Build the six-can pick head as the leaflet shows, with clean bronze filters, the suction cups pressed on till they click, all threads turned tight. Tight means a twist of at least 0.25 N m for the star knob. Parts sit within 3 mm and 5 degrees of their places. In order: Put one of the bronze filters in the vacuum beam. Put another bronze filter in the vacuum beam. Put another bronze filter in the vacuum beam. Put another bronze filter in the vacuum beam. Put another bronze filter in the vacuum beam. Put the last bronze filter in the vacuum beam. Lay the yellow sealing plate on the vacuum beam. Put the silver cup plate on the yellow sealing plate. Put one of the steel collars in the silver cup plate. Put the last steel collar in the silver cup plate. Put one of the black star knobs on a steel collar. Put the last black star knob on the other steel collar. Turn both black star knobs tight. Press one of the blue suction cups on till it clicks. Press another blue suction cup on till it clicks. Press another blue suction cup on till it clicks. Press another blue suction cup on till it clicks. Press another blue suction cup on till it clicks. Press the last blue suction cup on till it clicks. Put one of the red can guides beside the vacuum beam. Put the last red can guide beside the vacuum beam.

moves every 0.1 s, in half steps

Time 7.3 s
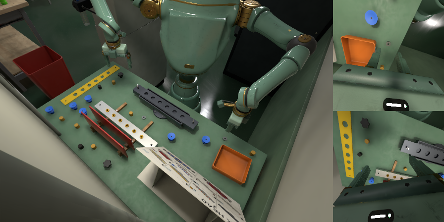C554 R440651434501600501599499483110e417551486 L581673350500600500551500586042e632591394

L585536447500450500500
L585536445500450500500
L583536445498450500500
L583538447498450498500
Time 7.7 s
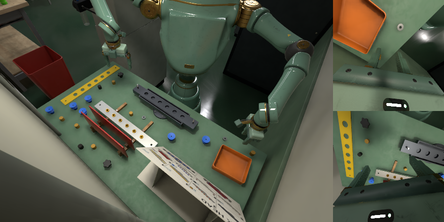C554 R440651434501600501599499483110e417551486 L599681338499600501516500599042e635598395

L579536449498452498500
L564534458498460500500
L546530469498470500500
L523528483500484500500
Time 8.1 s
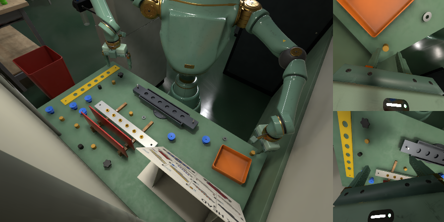C554 R440651433501600501599499483110e417551486 L612688331500600500490500599042e632604395

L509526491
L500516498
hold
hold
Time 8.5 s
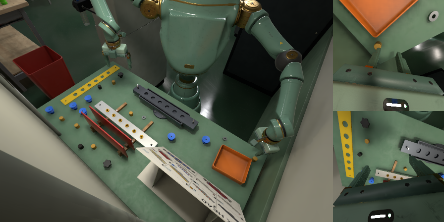C554 R440651434501600501599499483110e417551486 L612691330500600501489499599042e629607394

L500500502
hold
L500498500
L502486496498506496500
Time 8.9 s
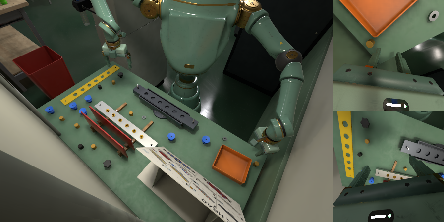C554 R440651434501600501599499483110e417551486 L612691330500600500489500599042e630607394

L502476492494514492500
L503476482491528487500
L504480474489540481500
L504486466486552473500
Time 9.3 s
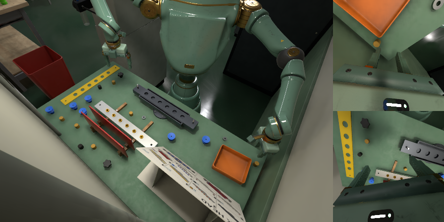C554 R440651434501600501599499483110e417551486 L613686326510599492513507599042e629604393

L504492460486558467500
L506496460488560463500
L506496462492554462500
L504500468494544468500
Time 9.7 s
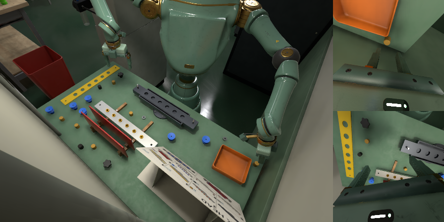C554 R440651434501600501599499483110e417551486 L614685317529593477553505585042e623603391

L503508476496532474500
L503518488497518484500
L500524496
L502516500
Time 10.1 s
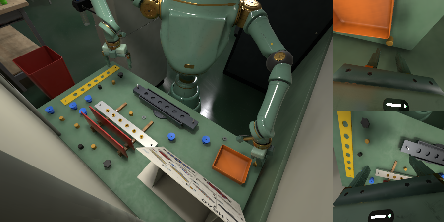C554 R440651434501600501599499483110e417551486 L614689315534590472562500578042e618606390

L500506500500500500500
hold
hold
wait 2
L500508502
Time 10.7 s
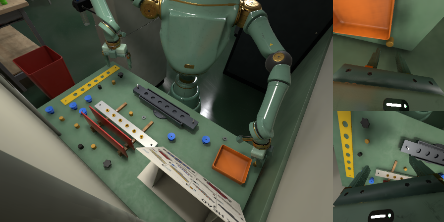C554 R440651434501600501599499483110e417551486 L614690315534590472562500578042e617607390

L500518502
L500528500
L502530498
L502526500502500500500
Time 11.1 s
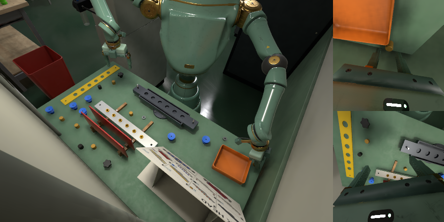C554 R440651434501600501599499483110e417551486 L614695315534590472562500578042e614611391

L500516500
L500508500
hold
L500500502
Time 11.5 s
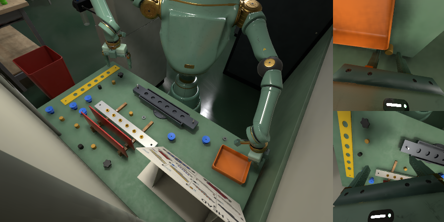C554 R440651434501600501599499483110e417551486 L614697315535590473562499578042e612614391

hold
hold
L500498500500500500460
L500498500500500500460
